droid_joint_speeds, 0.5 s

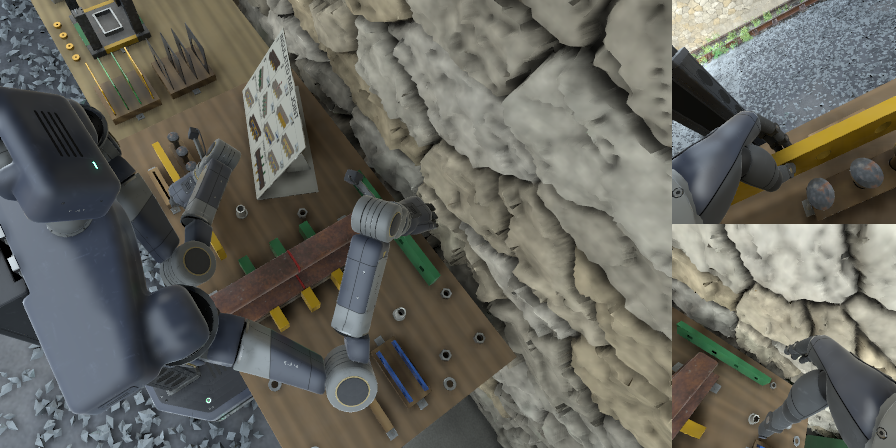R joints 44 78 -53 96 54 -98 33, 552 -234 387, 0 0 -100, 100 0 0, 96, tips 15 -12 123, 21 106 124, 4 106 125, -13 107 122, -28 104 102. L joints -75 61 115 111 -88 -99 139, 217 235 109, 0 24 -97, 100 0 0, 14, tips 14 -33 124, 23 -62 125, 6 -62 125, -10 -42 56, -22 -42 51. Torso joints 667. Base. Camera 168 -444 1286, 27 30 -91, 82 -56 7

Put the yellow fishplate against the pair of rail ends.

[-0.13, 0.08, 0.02, -0.02, 0.00, -0.07, 0.10, 0.00, 0.000, 0.000, 0.000, 0.000, 0.000, 0.000, 0.000, 0.000, 0.000, 0.000, 0.000, 0.000, 0.000, 0.000, 0.000, 0.01, 0.07, -0.04, 0.06, -0.08, -0.01, -0.04, 1.00, 0.000, 0.000, 0.000, 0.000, 0.000, 0.000, 0.000, 0.000, 0.000, 0.000, 0.000, 0.000, 0.000, 0.000, 0.000, 0.002, 0.000, 0.000, 0.000]
